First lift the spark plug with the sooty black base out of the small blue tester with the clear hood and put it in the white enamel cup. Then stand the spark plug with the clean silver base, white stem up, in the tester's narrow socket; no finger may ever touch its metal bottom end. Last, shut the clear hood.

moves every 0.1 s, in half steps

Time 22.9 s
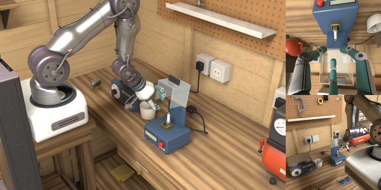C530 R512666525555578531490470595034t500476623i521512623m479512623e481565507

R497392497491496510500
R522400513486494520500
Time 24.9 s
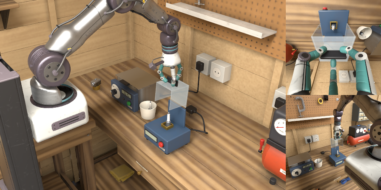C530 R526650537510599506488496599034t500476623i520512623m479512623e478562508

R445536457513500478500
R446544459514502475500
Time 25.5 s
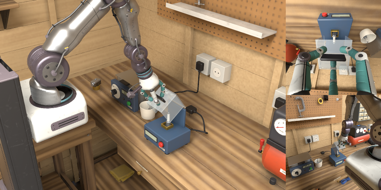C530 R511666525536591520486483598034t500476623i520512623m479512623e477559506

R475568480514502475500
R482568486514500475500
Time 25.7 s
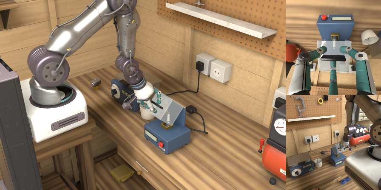C530 R508673523544587525485480597034t500476623i520512623m479512623e482567508

R487562488513500478500
R495554491511502483500
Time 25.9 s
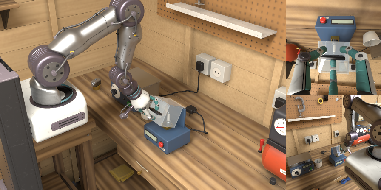C530 R507678522549583527484478596034t500476623i520512623m479512623e487577511

R498546494506502489500
R499536498504500494500
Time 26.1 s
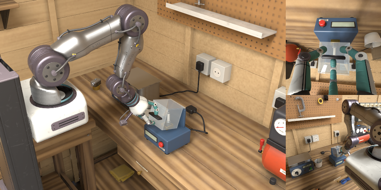C530 R507684522554579530483475595034t500476623i520512623m479512623e489585512

R502528499502500495500
R502522499
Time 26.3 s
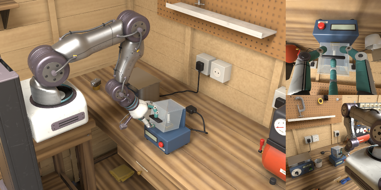C530 R507688522555578531483474595034t500476623i520512623m479512623e490589513

R502516499
R502512499
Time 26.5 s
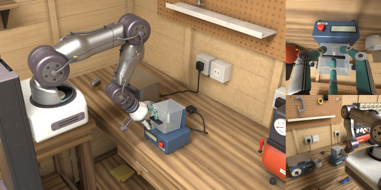C530 R507689522556577531483474595034t500476623i520512623m479512623e491591513

R502510499502500499500
R501508497
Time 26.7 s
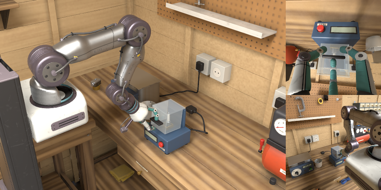C530 R507691522556577531483474595034t500476623i520512623m479512623e491593513

R499506498
R499504498
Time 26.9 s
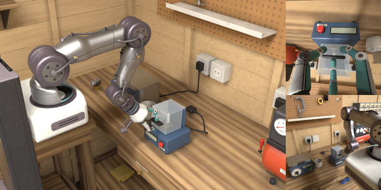C530 R507691522556577531483474595034t500476623i520512623m479512623e491594513

R501504497
R501504497
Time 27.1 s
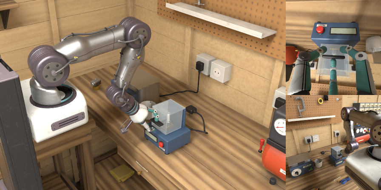C530 R507692522556577531483474595034t500476623i520512623m479512623e491594513

hold
R502502499
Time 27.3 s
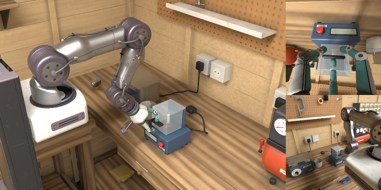C530 R507692522556577531483474595034t500476623i520512623m479512623e491595513

R502504499
hold
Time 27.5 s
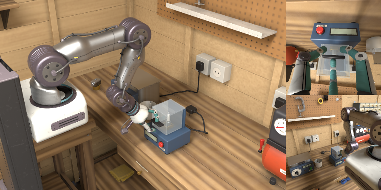C530 R508692523556577531483474595034t500476623i520512623m479512623e491595513

R499504498502500499500
R499504498
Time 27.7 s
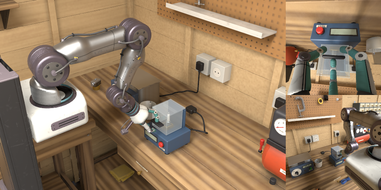C530 R508693523556577531483474595035t500476623i520512623m479512623e491595513

R501506497m501499500
R502504499
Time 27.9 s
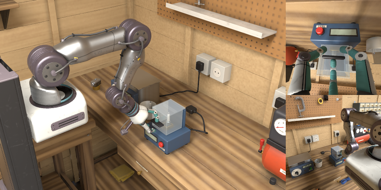C530 R507693523556576532483473595035t500476623i520512623m478513623e491596513

hold
Rm503498500
hold
R501502497t500493500i506504501m498501500
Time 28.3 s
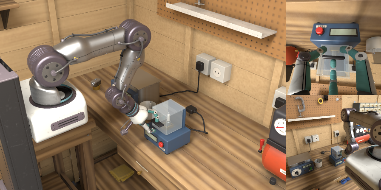C530 R507693523557576532483473595036t500476623i521512623m477513623e491596513

R493494492t500492500i507504501m496503500
R483484485m495503499
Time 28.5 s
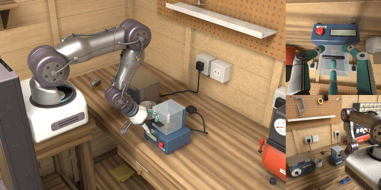C530 R506692522556576532483473595045t500470623i525515623m475514623e491596513

R483464483500500500500i503502500m496502500
R485450484
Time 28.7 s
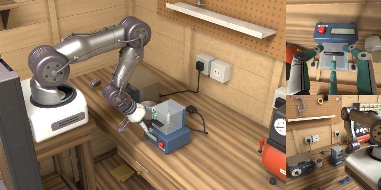C530 R505688520557576531483474595049t500468623i527516623m473516623e491594513

R489438489
R493434492499500503500
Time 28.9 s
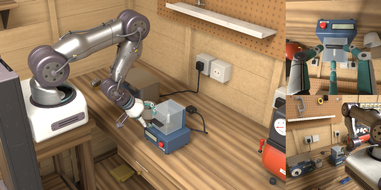C530 R504684520557576531483474595050t500468623i527516623m473516623e490588512

R495440493495500510500
R495448493491502516500
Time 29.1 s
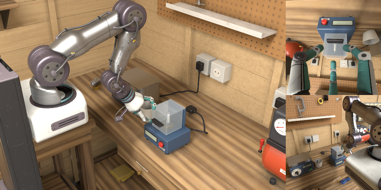C530 R503677519554578530484475595050t500468623i527516623m472516623e488579510

R496456495492500518500
R498462494493500516500
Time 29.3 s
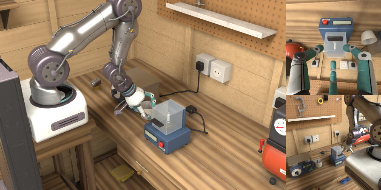C530 R502673519550583527486477596050t500468623i527516623m472516623e484570508

R499476496495500508500
hold
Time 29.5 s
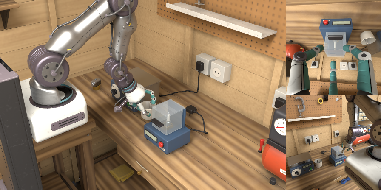C530 R502670518546585525487479597050t500468623i527516623m472516623e481565507

hold
hold
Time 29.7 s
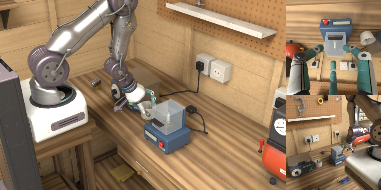C530 R502670518546585525487479597050t500468623i527516623m472516623e481565507

hold
hold
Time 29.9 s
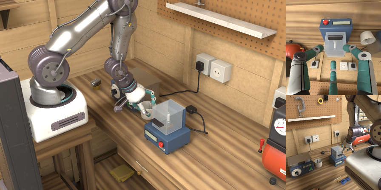C530 R502670518546585525487479597050t500468623i527516623m472516623e481565507

hold
hold
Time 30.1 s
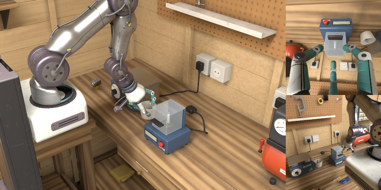C530 R502670518546585525487479597050t500468623i527516623m472516623e481565507

hold
hold
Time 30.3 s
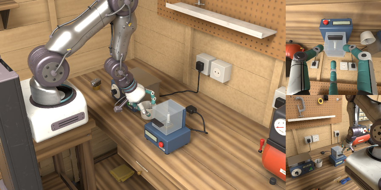C530 R502670518546585525487479597050t500468623i527516623m472516623e481565507

hold
hold
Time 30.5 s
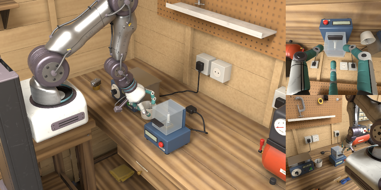C530 R502670518546585525487479597050t500468623i527516623m472516623e481565507

done
